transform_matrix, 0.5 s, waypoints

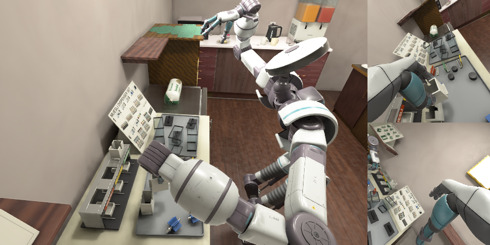R 462 -306 567, 48 -1 -88, 78 46 42, 119, tips 21 -14 152, 30 130 154, 6 130 155. L 675 381 197, 2 -2 -100, -35 94 -3, 38, tips 22 -28 153, 34 -86 154, 10 -87 154. Base. Camera 535 927 867, 6 -80 -59, -100 -8 1
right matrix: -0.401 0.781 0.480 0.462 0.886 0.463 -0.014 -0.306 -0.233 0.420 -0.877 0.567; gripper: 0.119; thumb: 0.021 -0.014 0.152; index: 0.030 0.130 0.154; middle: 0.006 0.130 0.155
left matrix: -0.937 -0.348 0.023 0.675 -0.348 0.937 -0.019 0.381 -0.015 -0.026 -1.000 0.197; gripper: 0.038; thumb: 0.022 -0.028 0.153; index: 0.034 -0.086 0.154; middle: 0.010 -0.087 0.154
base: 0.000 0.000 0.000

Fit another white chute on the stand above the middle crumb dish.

right matrix: -0.401 0.781 0.480 0.462 0.886 0.463 -0.013 -0.306 -0.232 0.420 -0.877 0.567
left matrix: -0.576 -0.814 0.080 0.791 -0.817 0.577 -0.003 0.351 -0.043 -0.067 -0.997 0.216; gripper: 0.023; thumb: 0.026 -0.067 0.140; index: 0.032 -0.067 0.149; middle: 0.008 -0.068 0.146
